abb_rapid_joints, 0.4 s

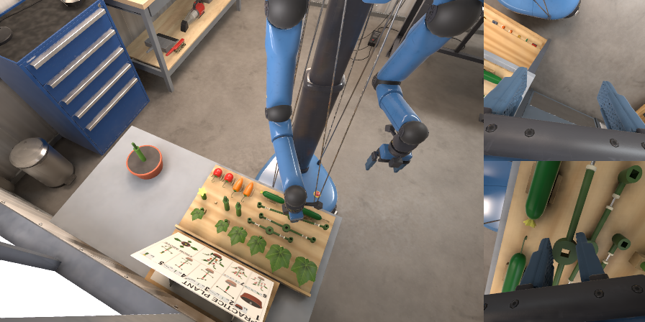R joints -15 5 77 7 -82 91, 444 -89 71, -2 12 -99, 97 22 1, 32. L joints 0 -24 136 0 -112 0, 275 216 244, 0 0 -100, 0 100 0, 94. Torso joints 845. Base. Camera 813 -245 1158, -49 -7 -87, -11 99 -2
T_ROB_R: MoveAbsJ [-15.0,5.5,76.9,7.2,-81.8,91.0], vmax, fine, tool0;
T_ROB_R: g_MoveTo 32.1;
T_ROB_L: MoveAbsJ [0.0,-24.1,136.1,-0.1,-111.9,0.0], vmax, fine, tool0;
T_ROB_L: g_MoveTo 94.0;
Set_torso [845.0];
Set_base [0.0,0.0,0.0];

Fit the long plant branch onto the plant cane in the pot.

T_ROB_R: MoveAbsJ [-11.1,3.2,87.8,4.8,-92.4,70.4], vmax, fine, tool0;
T_ROB_R: g_MoveTo 0.0;
Set_base [0.1,0.1,0.0];
